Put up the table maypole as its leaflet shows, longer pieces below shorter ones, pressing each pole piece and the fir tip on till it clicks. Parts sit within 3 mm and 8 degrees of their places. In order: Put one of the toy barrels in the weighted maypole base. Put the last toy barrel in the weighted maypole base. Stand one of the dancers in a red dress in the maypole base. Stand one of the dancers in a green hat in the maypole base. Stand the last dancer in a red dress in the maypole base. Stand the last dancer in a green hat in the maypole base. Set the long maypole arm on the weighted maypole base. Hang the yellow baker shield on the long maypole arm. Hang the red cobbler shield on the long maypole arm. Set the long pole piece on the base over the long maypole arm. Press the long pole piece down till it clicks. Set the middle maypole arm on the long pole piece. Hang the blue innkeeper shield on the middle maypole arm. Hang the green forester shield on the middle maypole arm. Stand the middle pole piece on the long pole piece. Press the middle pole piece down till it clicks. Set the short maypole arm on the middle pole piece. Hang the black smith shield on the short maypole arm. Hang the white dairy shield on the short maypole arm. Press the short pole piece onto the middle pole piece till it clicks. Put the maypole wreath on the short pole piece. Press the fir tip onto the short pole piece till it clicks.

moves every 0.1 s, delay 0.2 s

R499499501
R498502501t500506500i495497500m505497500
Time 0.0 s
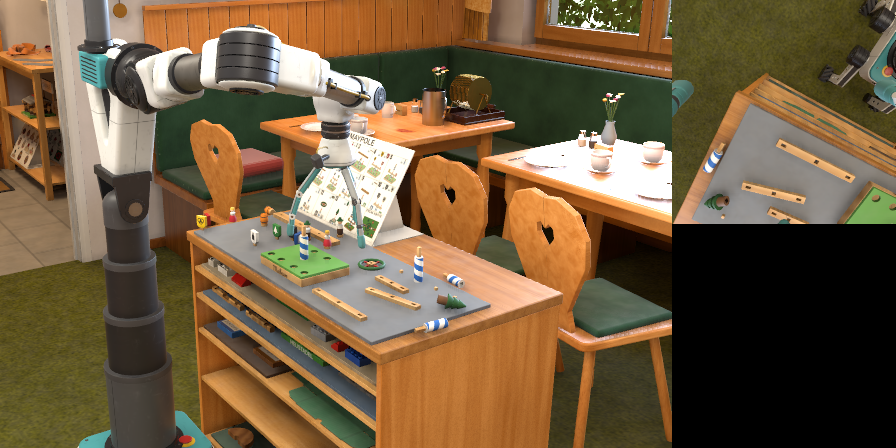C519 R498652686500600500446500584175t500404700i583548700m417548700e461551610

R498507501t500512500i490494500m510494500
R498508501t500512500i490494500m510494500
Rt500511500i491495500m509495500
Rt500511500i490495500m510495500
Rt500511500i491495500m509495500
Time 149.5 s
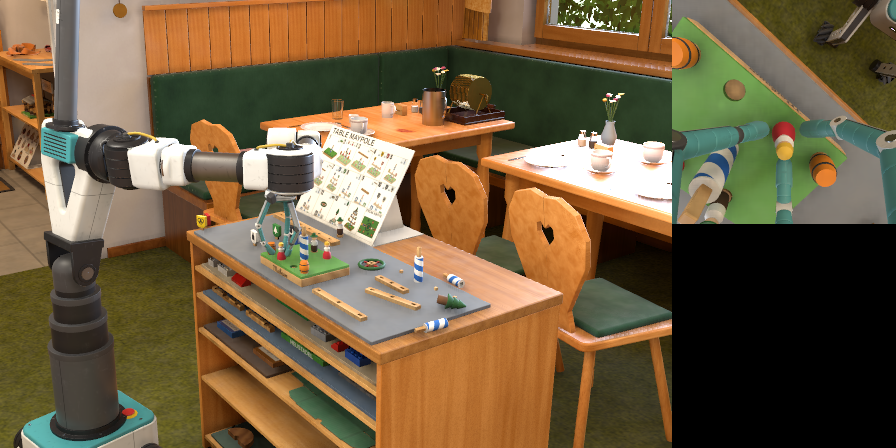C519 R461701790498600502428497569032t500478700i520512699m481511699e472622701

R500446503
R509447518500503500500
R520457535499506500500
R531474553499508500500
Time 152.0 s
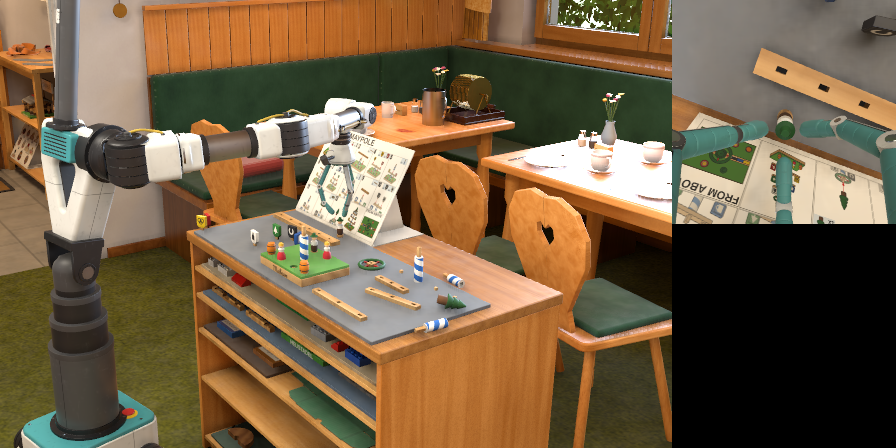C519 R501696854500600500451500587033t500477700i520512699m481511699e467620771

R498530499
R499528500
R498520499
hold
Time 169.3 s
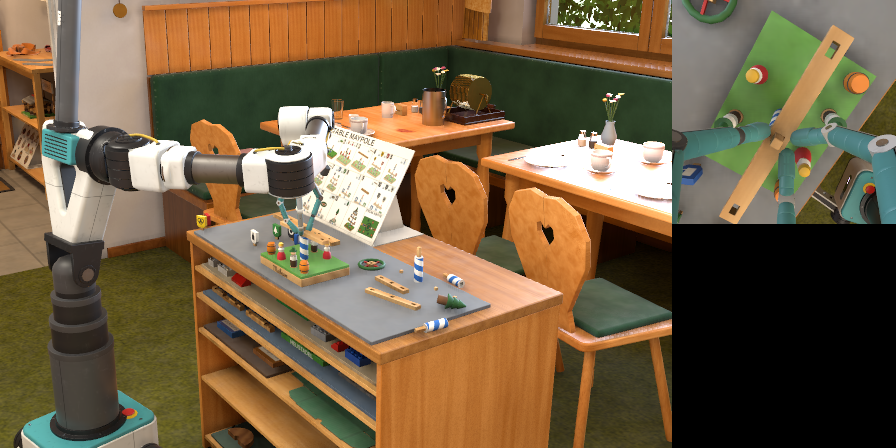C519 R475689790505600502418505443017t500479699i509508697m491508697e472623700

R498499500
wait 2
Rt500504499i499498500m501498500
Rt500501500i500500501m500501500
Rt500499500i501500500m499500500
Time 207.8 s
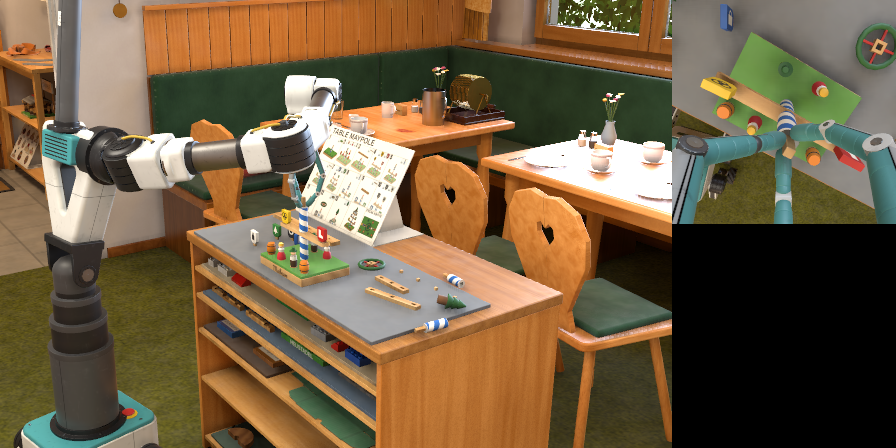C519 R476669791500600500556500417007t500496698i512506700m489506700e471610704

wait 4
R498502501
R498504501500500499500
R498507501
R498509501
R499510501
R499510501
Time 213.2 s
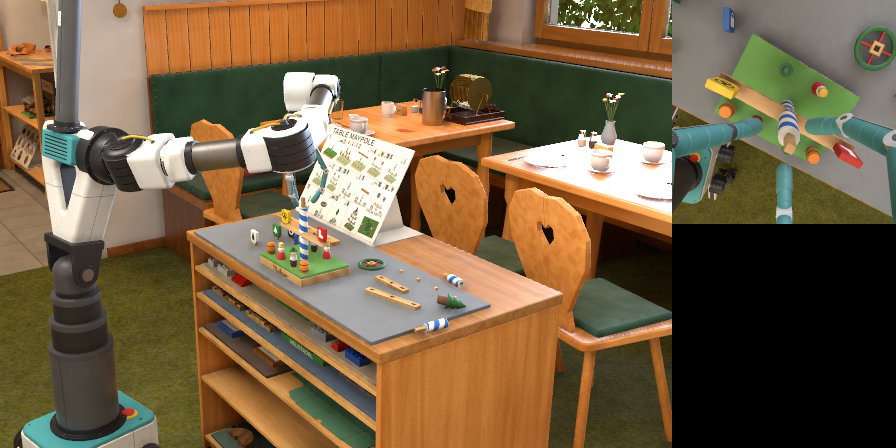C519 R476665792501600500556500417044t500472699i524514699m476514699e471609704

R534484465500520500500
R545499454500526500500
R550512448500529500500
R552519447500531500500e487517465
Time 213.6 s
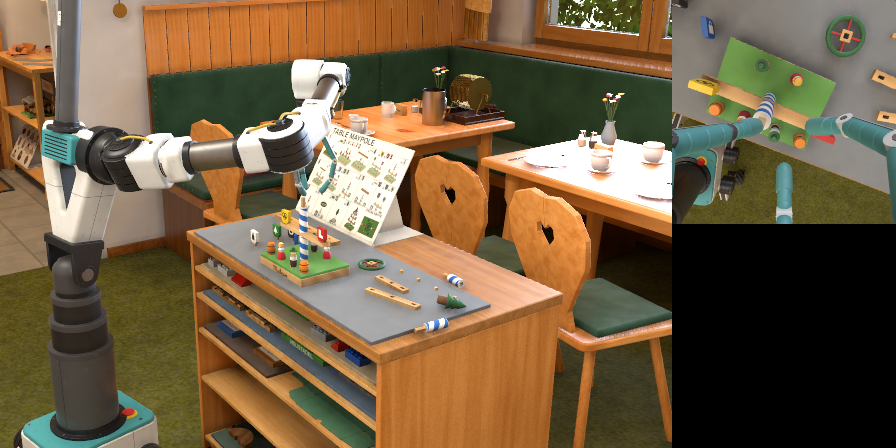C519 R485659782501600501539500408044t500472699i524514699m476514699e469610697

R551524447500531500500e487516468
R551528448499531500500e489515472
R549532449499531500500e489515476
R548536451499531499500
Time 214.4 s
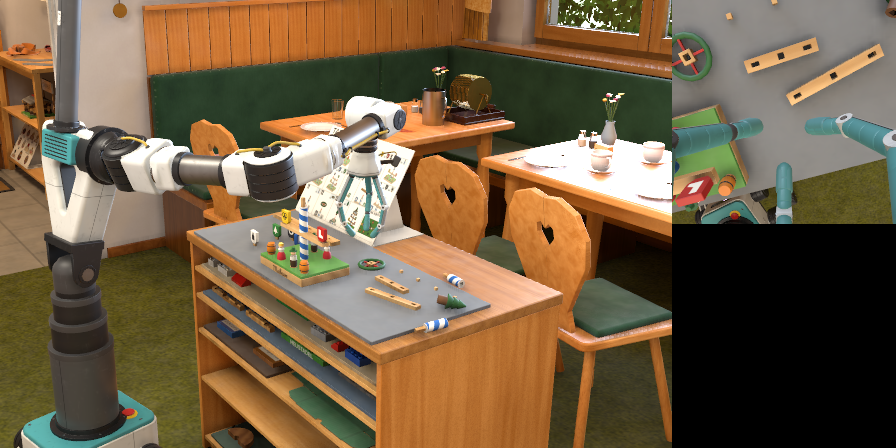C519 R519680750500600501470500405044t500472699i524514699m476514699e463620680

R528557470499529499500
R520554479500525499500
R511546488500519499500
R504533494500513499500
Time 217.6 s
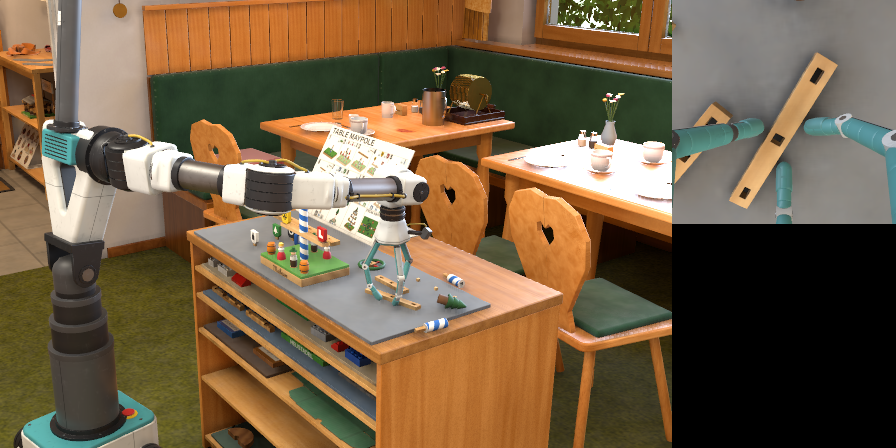C519 R531713737500600500432500427036t500476699i522512699m479513699e463626680

Rt500504500i497498500m503498500
Rt500503501i497499501m503498501
Rt500503500
Rt500501500i499499500m501499500
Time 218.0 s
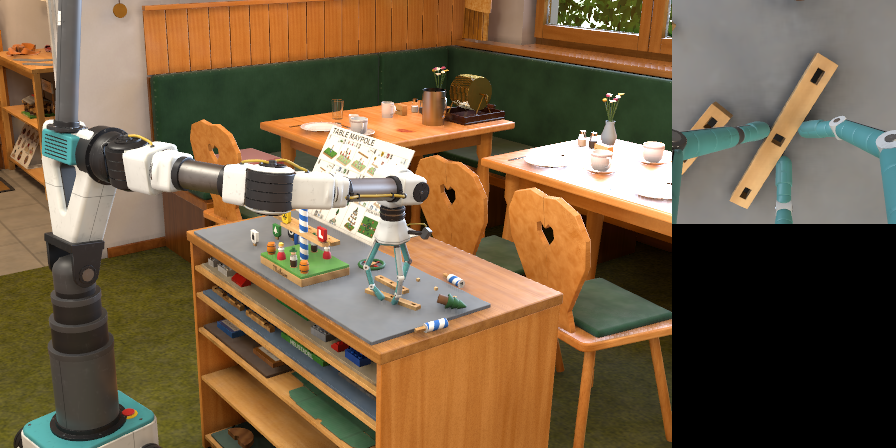C519 R531713737500600500432500427030t500479699i519511699m482511699e463626680

Rt500505498i495496498m506496498
Rt500508497i492494496m509494496
hold
Rt500510498i494494498m506494498
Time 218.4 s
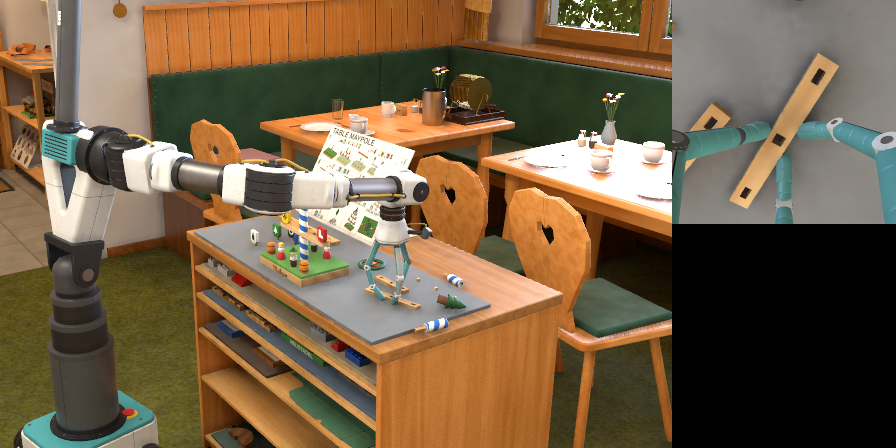C519 R531713737500600500432500427024t500480699i515510699m485510699e463626680

Ri498495500m502494499
Rt500509498i495495499m505495498
hold
hold
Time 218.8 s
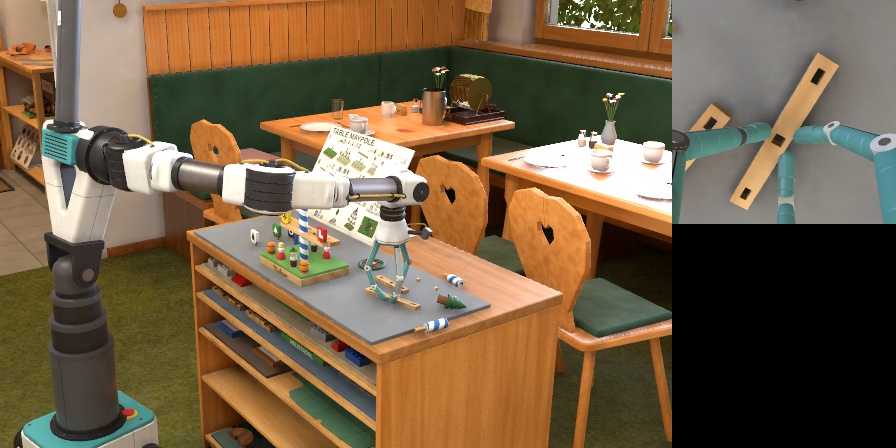C519 R531713737500600500432500427020t500481699i512509698m488509698e463626680

R498487500
R498475501
R496456502500501500500
R493443505500503500500
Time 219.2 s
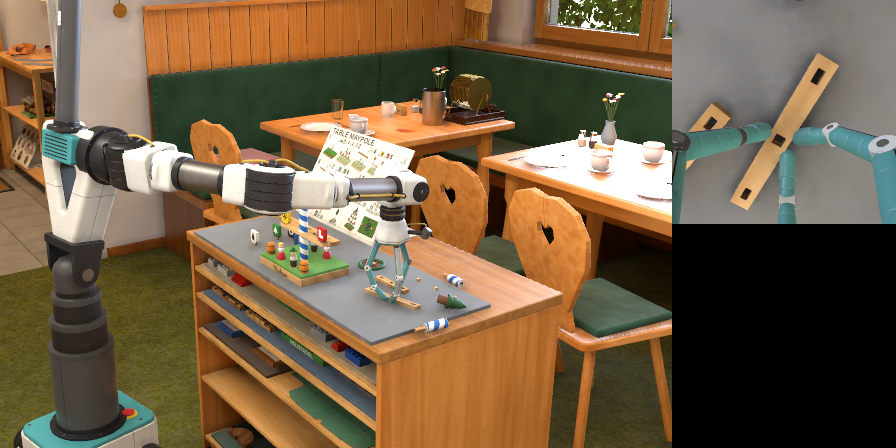C519 R531711737500600500432500427018t500481699i510509698m490509697e462625680

R488431510500504500500e501487500
R482426516500504500500
R474426522500504500500
R468430529499505500500
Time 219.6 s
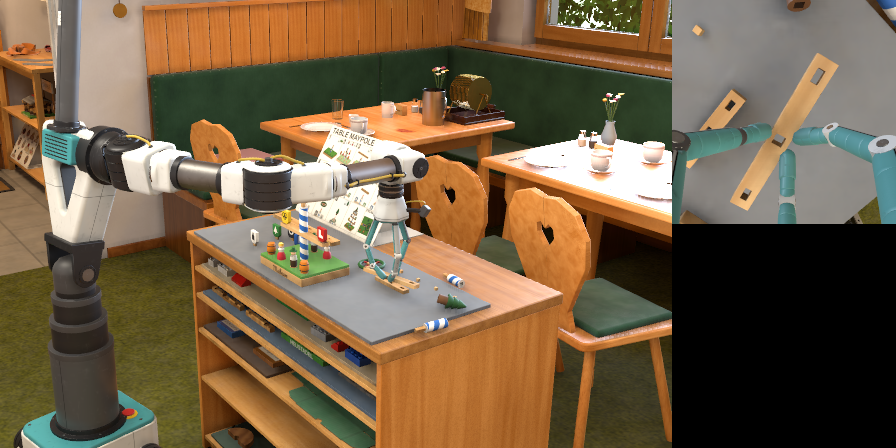C519 R529693739500600501429501429018t500481699i510509698m490509697e462622679

R461437535499505500500
R456443540499505500500
R450451545500505501500
R447458548500505501500
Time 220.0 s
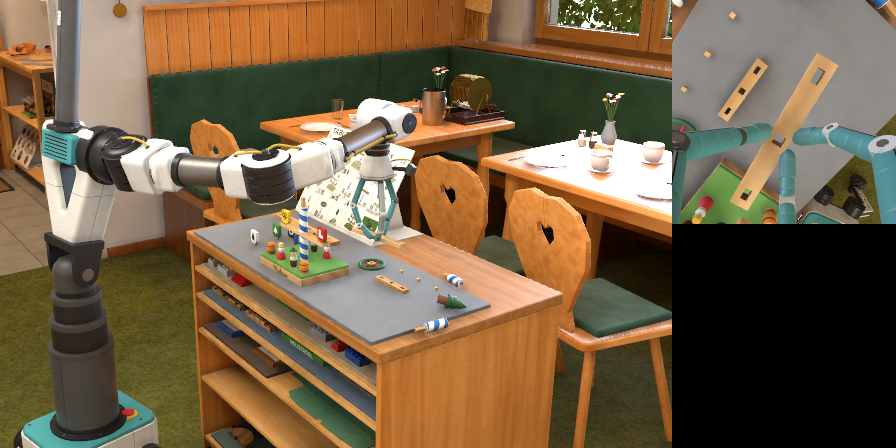C519 R519671749501600500426501433018t500481699i510509698m490509697e463618682

R444466551500505501500e508482523
R442472553500504500500e509479526
R440480554500504501500
R440487554500505501500
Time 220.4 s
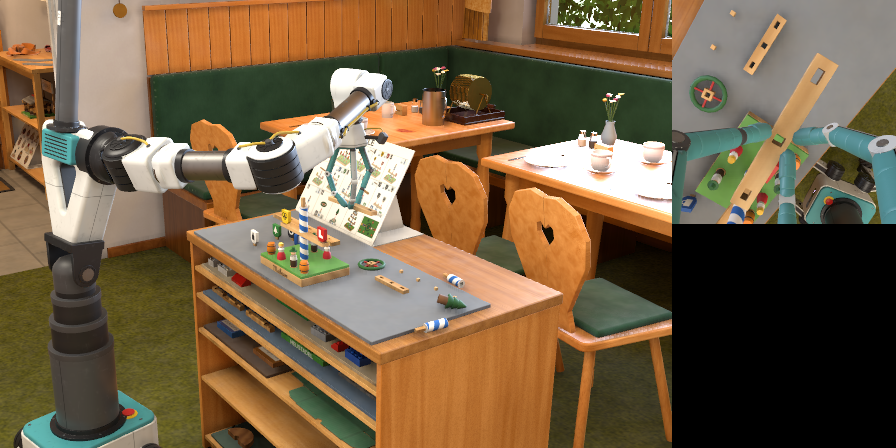C519 R502658765501600500422500437018t500481699i510509698m490509697e466612689

R443497552500505501500
R448505547500504501500
R460513535501503501500
R474518522
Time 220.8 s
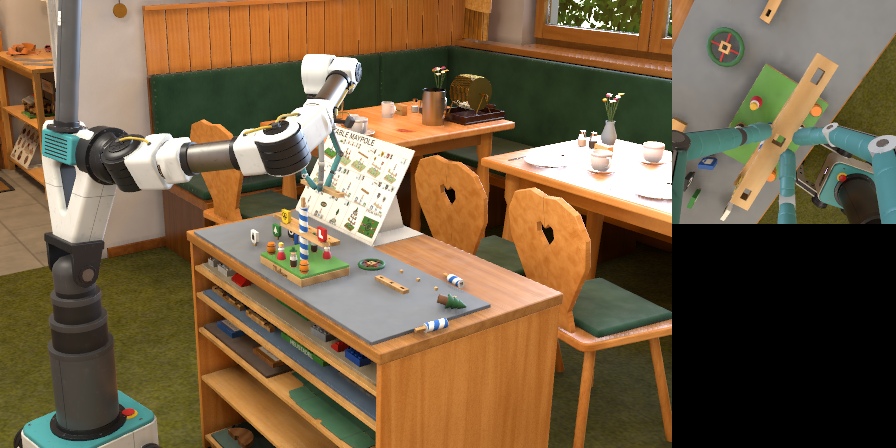C519 R483655782501600499419500441018t500481699i510509698m490509697e470607700

R486514511501501500500i497494498m503494499
hold
R497502501
hold
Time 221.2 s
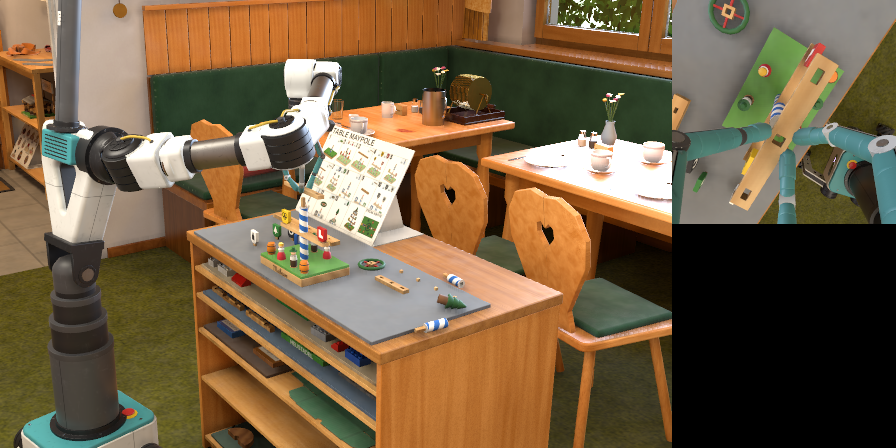C519 R475660790500600500418500443018t500481699i510509698m490509698e471608703

hold
Rt500508498i499495499m502494499
R499500500501501500500m501494499
R499502499503501499500
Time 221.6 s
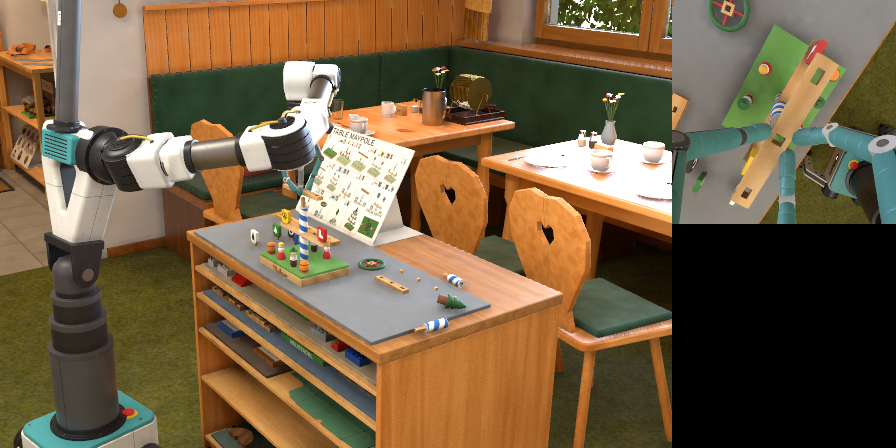C519 R475660790500600500418500443018t500481699i510509698m490509698e471608703

R499504499504501499500t500507498m501495499
R499505499i499496499m501496499
R499506500
R499506500m502496499e498501496
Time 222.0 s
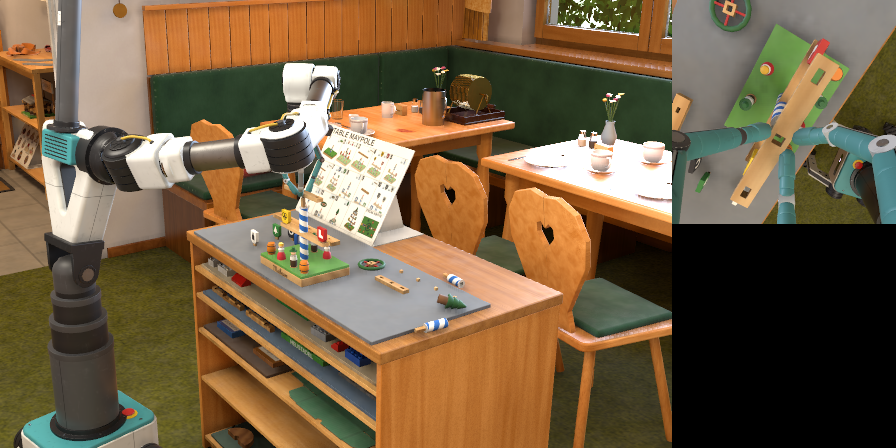C519 R475662790501600504417503444018t500480699i510509698m490509698e471609701

R498506500t500508498i498495499
R498505500m503495498
R498506500
R499506500
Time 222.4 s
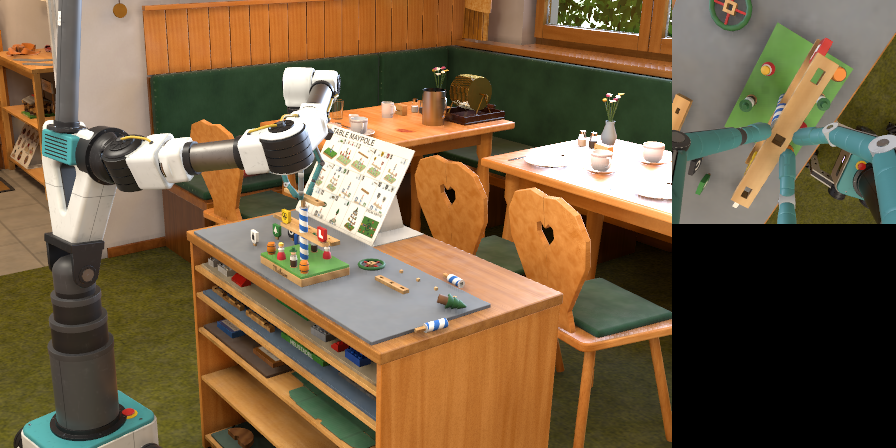C519 R475664790501600504417503444018t500481699i510509698m490509698e470609700

R499506500
R498505500
R498505500
R498506500
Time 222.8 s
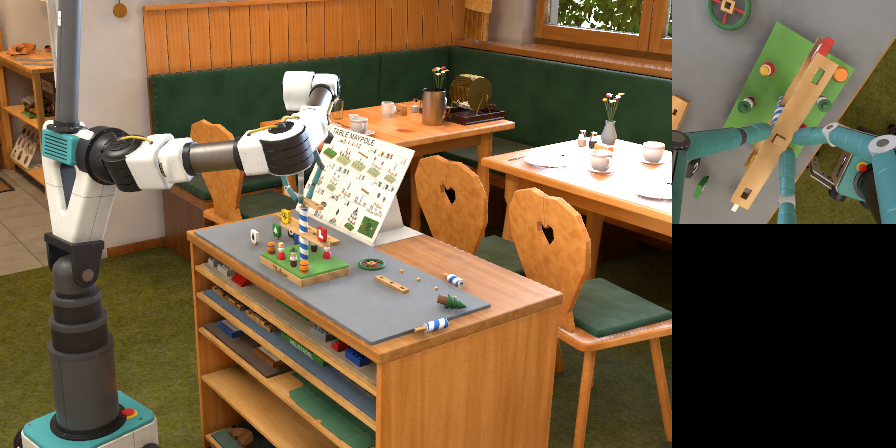C519 R475667790501600504417503444018t500481699i510509698m490509697e470610700

R498506500t500509497i497495498
R498506500
R499504500
R499502500m503494499
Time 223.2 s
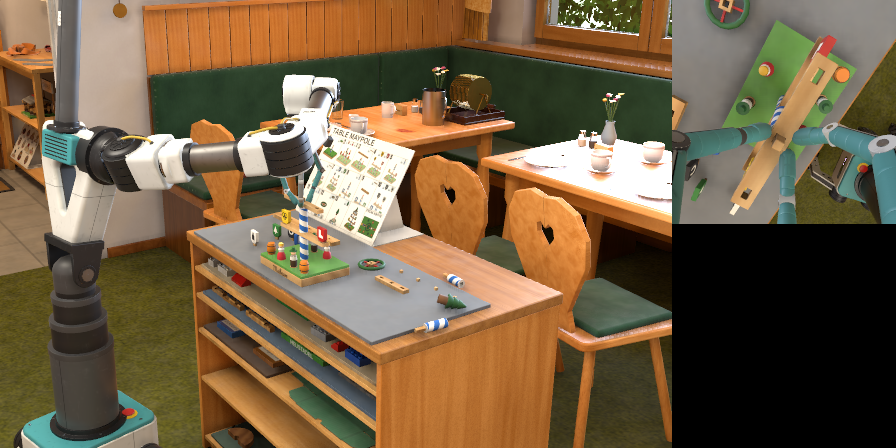C519 R475669790501600504417503444018t500481699i510509697m490509697e470611700

hold
hold
hold
Rt500504499i498497499m501497499
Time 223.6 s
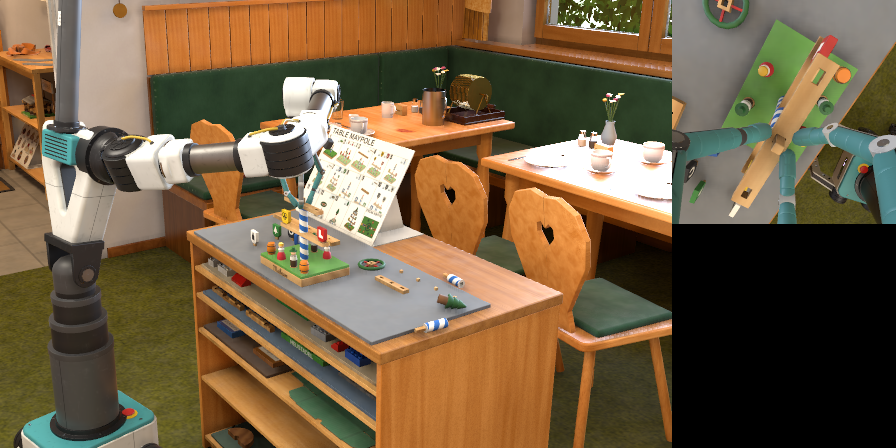C519 R475670790501600504417503444018t500481699i510509697m490509698e470611699

Rt500501500i499500500m500500499
Rt500499500i501500500m499500500
Rt500498500i502501500m498501500
Rt500498500i503501500
Rt500498500i503501500m497501500
Rt500494500i509503501m491503501
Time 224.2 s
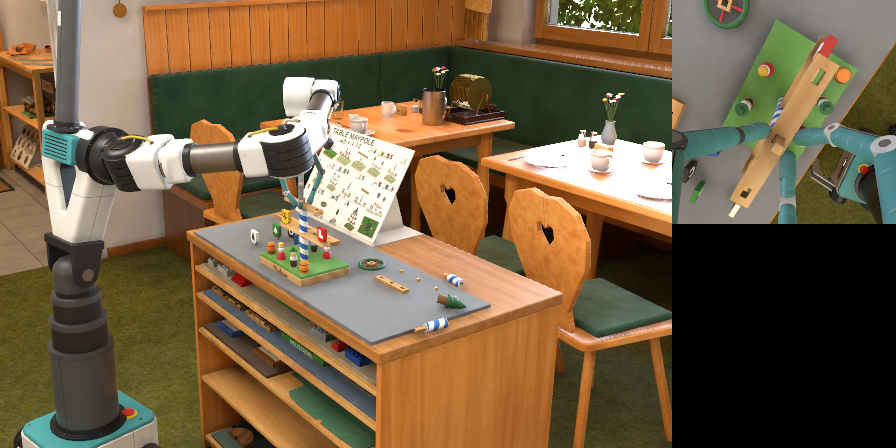C519 R475670790501600504417503444023t500478699i512511697m488511698e470611699

Rt500495500i509503501m490503501
Ri508502501m492502501
Rm496501501
Ri502500501m498500501
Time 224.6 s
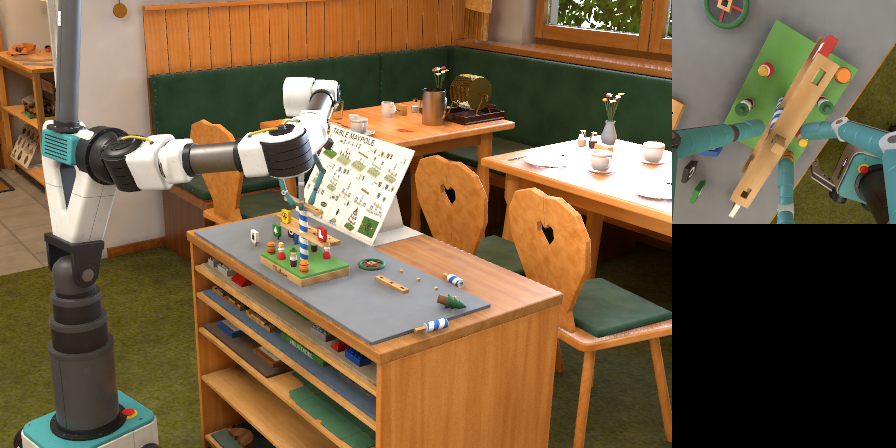C519 R475670790501600504417503444039t500473699i521514698m479514699e470611699

hold
R498493500i501500501
R498483500
R498470506500492499500
R497459517499476499500
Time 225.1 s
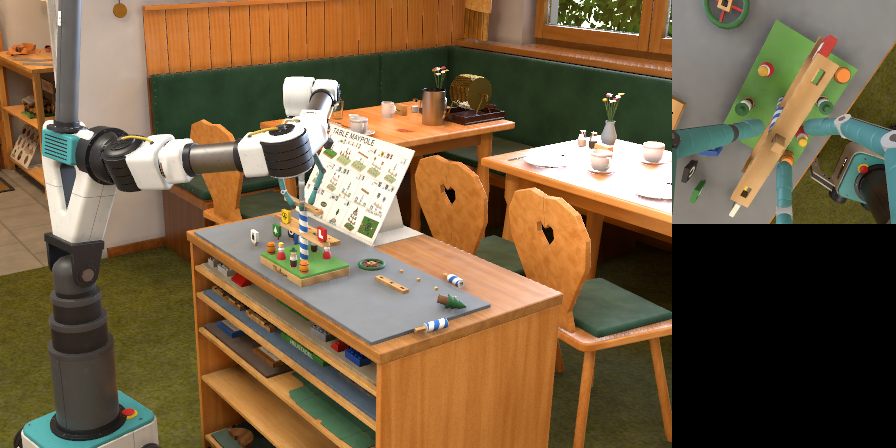C519 R475668790501600504417503444042t500473699i524514700m477514700e470611700

R495460534499461499500e506480537
R494471552498450498500e508479553
R493490563498445498500e508485560
R492511568498442498500e507495564
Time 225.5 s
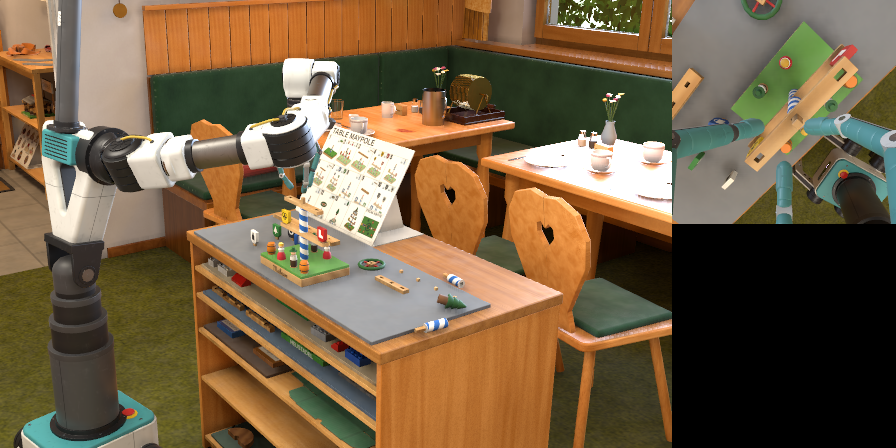C519 R475657799501600503442503419042t500473699i524514700m477514700e472605710

R493531563499441499500e506508557
R494547555499441499500e505516547
R495557544500441499500
R495565533500441499500
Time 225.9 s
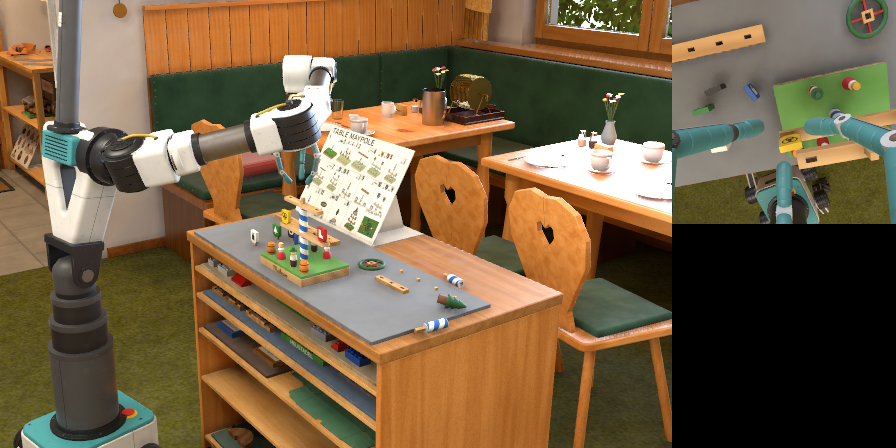C519 R473664819500600501503501400042t500473699i524514700m477514700e474604731

R496568524500442500500
R497568516500445500500
R497559509500453500500
R497548504500464499500
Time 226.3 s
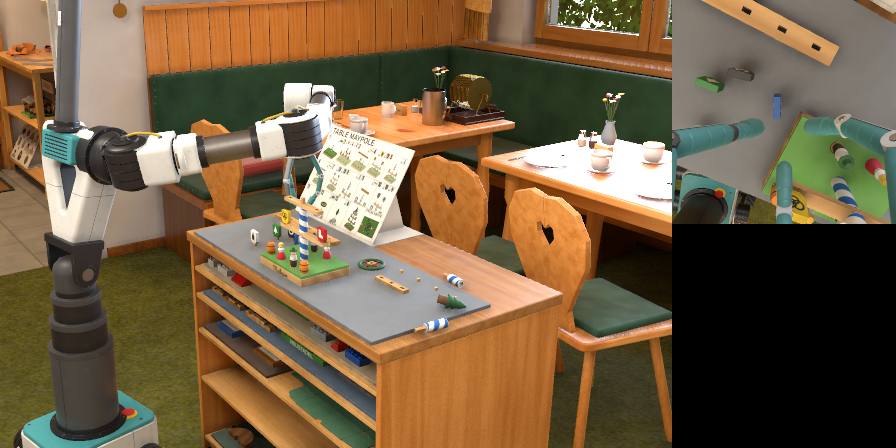C519 R472686829500600500563500423042t500473699i524514700m477514700e475614739

R498533502500476499500
hold
R499507500501494500500
hold
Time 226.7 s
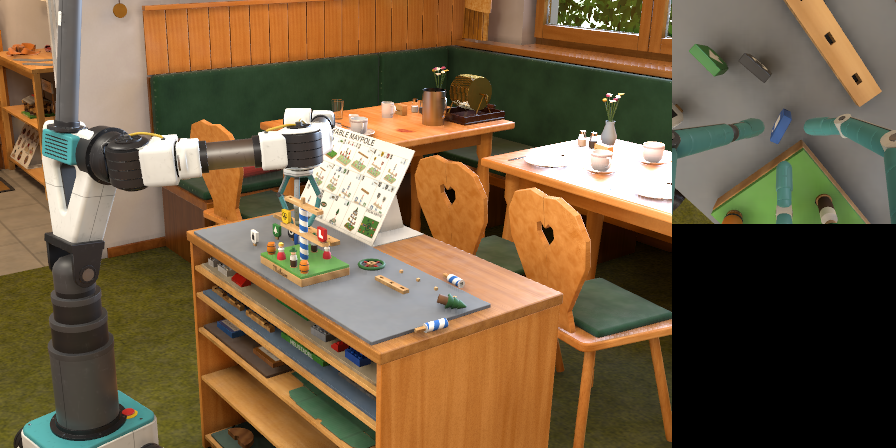C519 R472699830500600500585500448042t500473699i524514700m477514700e476620741

R499499499
R498498500500500500500
R498500500t500503500i497498500m503498500
R498508500t500505500i495497500m504497500
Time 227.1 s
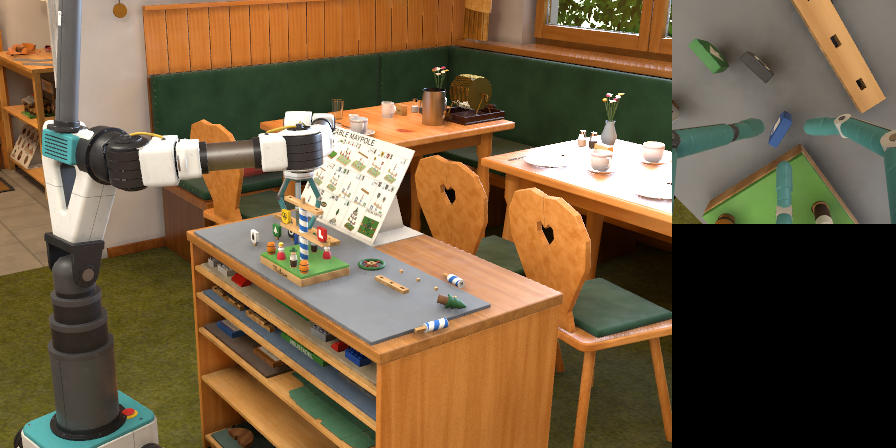C519 R472700830500600501586500449042t500473699i524514700m477514700e476620741

R499517500500501500500
R499522500t500504499i494496498m506497498
R499521500t500501500i500499500m501500500
R499513500i501500500e500504501
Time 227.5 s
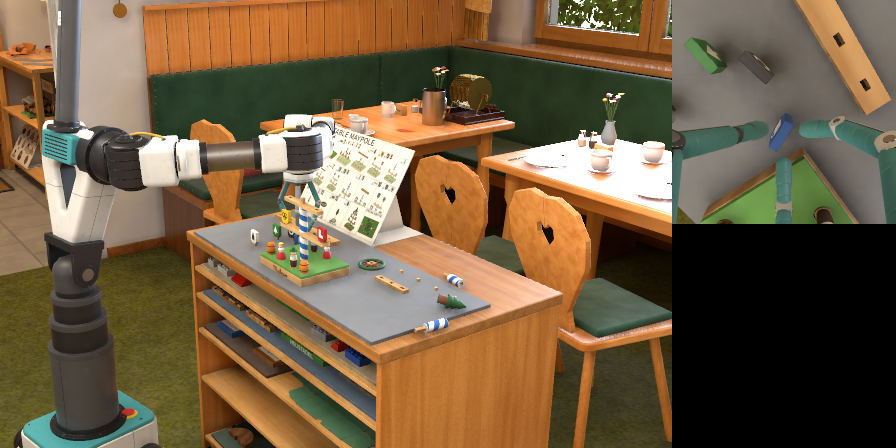C519 R472704830500600500586500449030t500478699i518511699m482511699e476623741

hold
R498501500
hold
hold
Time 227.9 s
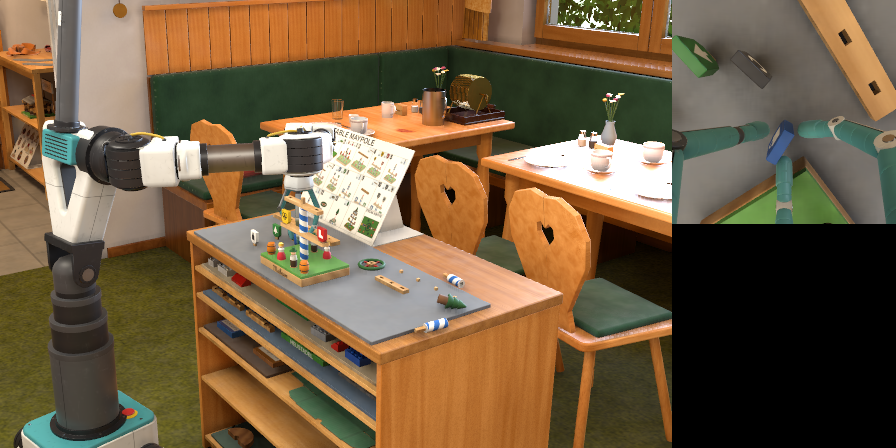C519 R472708830500600501586500448030t500478699i519510699m482511700e476623741

hold
Rt500505500i496498500m504497500
hold
Rt500505500i496498500m504497500
Rt500505500i496498500m504498500
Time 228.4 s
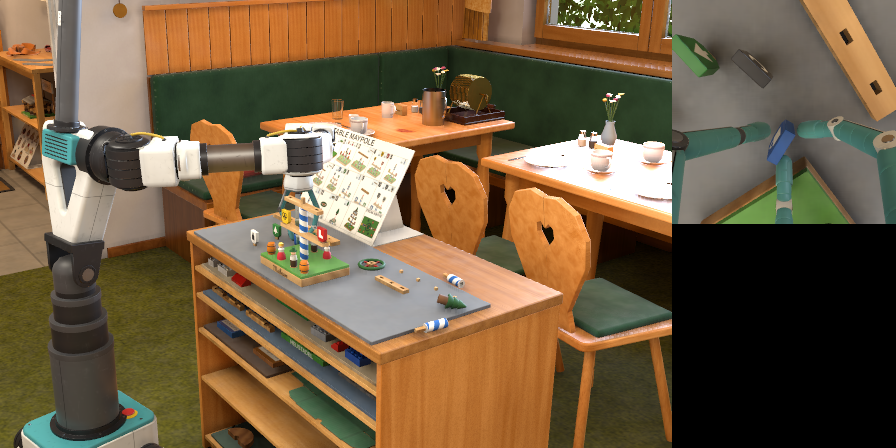C519 R472708830500600501586500448023t500482699i516509699m484509700e476623741

Ri496498500m504498500
Rt500502499i497498499m504498499
R499499500t500506498i493496497m508495497
Ri493495497
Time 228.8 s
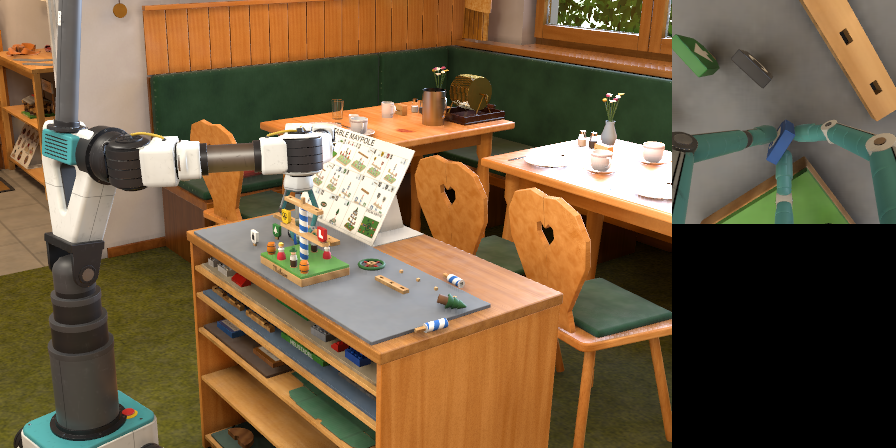C519 R472708830500600501586500448015t500486699i512507699m489507700e476623741

Rt500507498
Rt500507498i498496499m502496499
Ri496496499m504496498
Rt500506498
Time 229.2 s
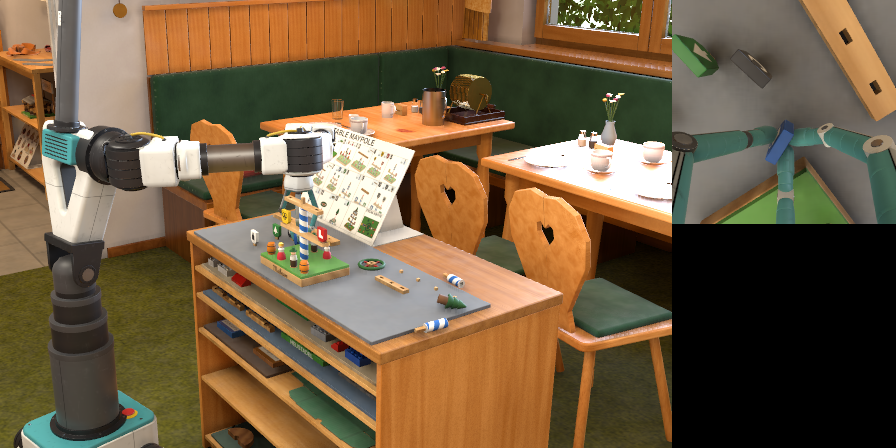C519 R472708830500600501586500448008t500487699i508506698m493506698e476623741

hold
hold
R499489500500499500500
R499477499500496500500
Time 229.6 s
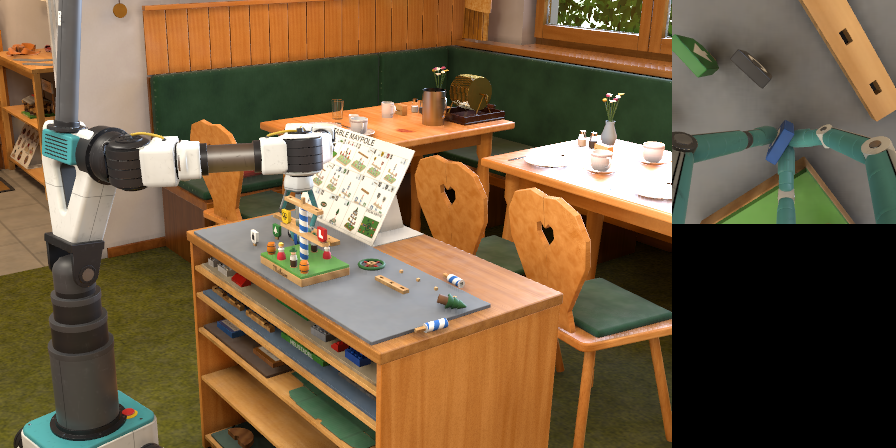C519 R472708830500600501586500448007t500487699i506506698m494506698e476623741

R499458499500487500500i498496499m502495499
R498444497500478500500
R498432495499469500500
R497425491499464499500
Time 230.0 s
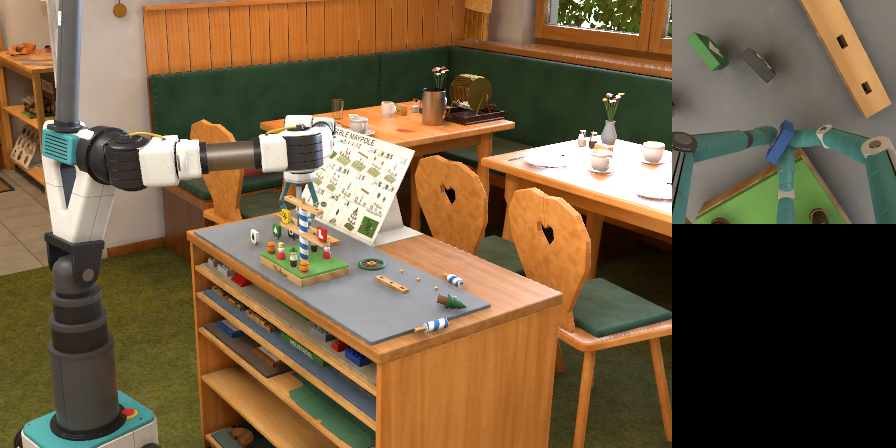C519 R472697830500600501591501459007t500487699i506506698m494506698e476619740

R496422485499462499500e497470488
R495422479500461499500e497471483
R494425469500460500500e497475477
R493433460499460500500e497481469
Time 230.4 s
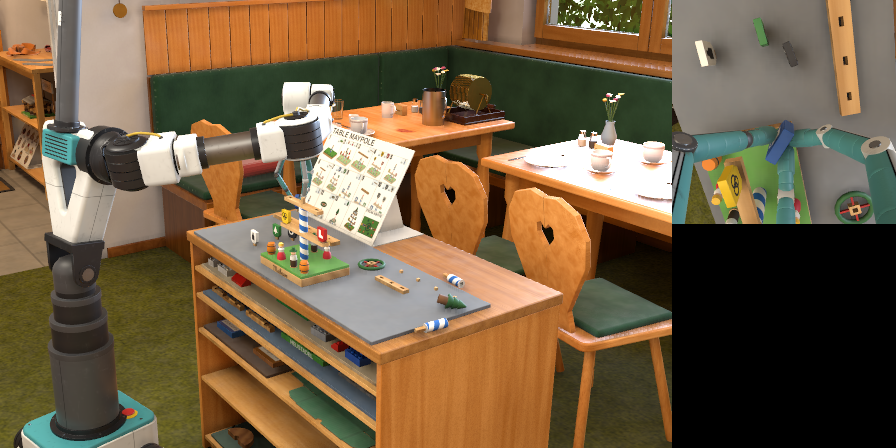C519 R471673826501600501600499499007t500487699i506506698m494506698e475610737

R491452451499462500500m503496498e497488459
R490474448499466500500e498498456
R492498459499473500500
R495513475499481500500
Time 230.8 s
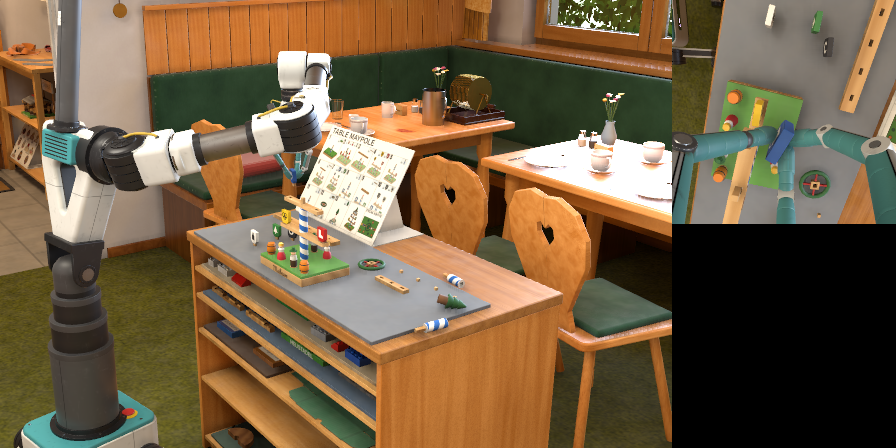C519 R469656811501600501591499541007t500487699i507506698m494506697e474604724

R497514489
R498508496499495500500
R498502499
hold
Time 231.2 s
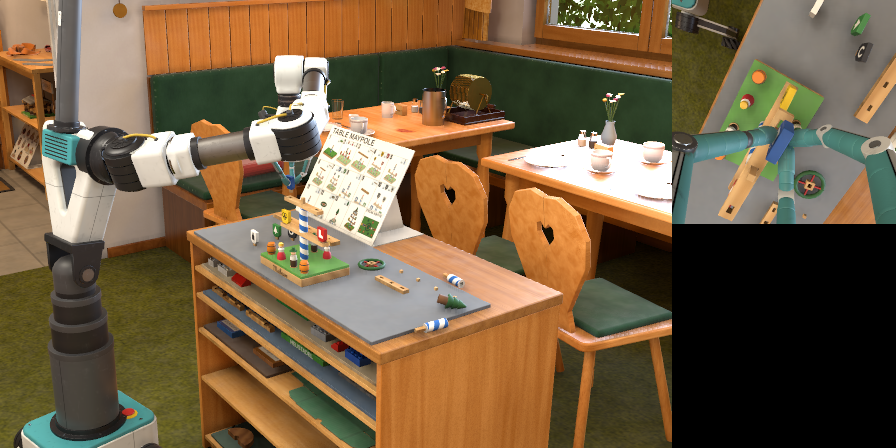C519 R468659805501600500583499556007t500487699i507506698m494506697e474607719

hold
hold
R499500500500501502500
R501503500500501506500
R501505500500501507500
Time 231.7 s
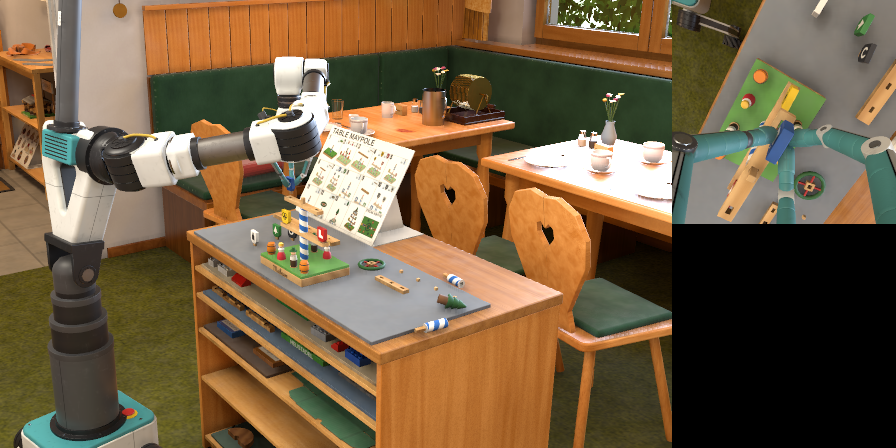C519 R468660805500600500583500556007t500487699i507506698m494506697e474607719

R501506500
R499505500500500503500
R498505500
R498505500
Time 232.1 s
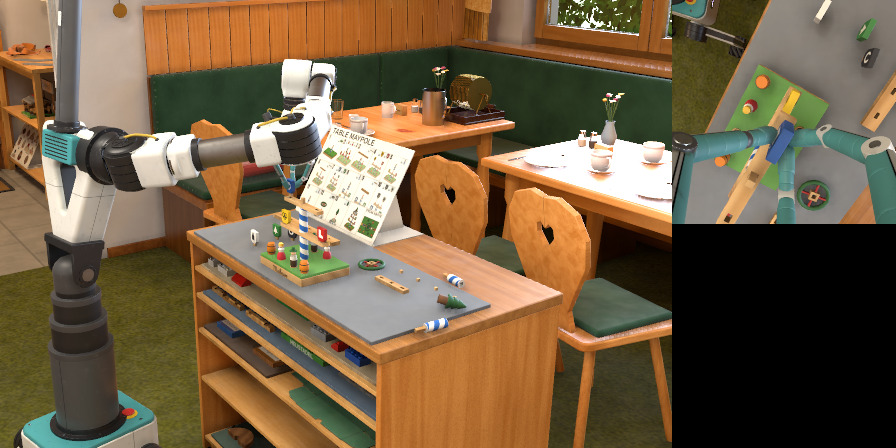C519 R468662805494600500583505555007t500487699i507506698m494506697e474609718

R499506500
R499506500
R498506500
R498504500
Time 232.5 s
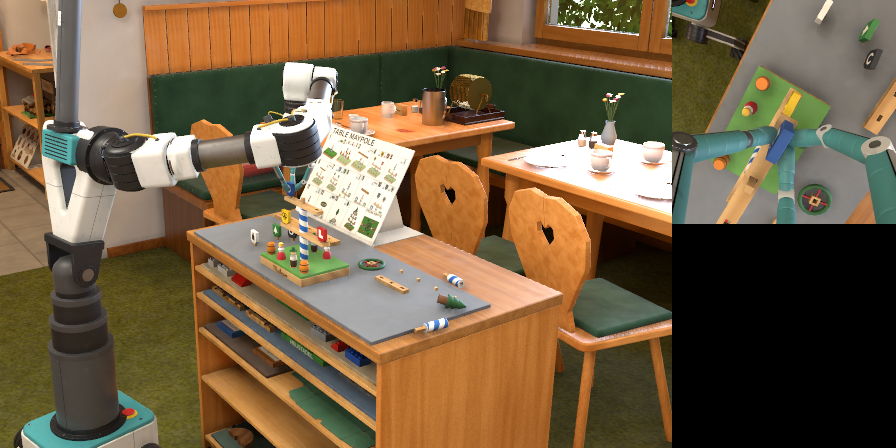C519 R468664805493600500583506555007t500487699i507506698m494506697e475610718

R498502500
hold
hold
hold
